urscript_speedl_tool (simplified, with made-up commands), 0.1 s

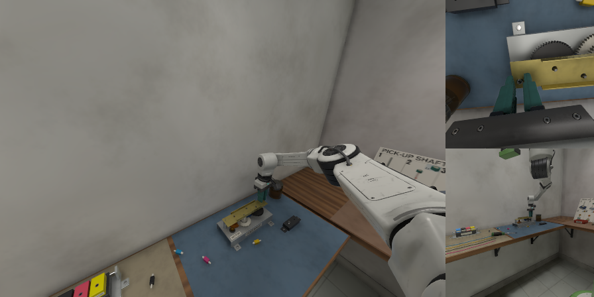R 210 547 640, 0 100 0, -79 0 -62, 17. Base. Camera 1531, 0 37 93, 100 0 0

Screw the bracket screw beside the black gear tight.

speedl(in_tool([0.003, 0.003, 0.000, 0.00, 0.00, -1.65]), a=5)
rq_move(209)
set_base([0.000, 0.000, 0.00])
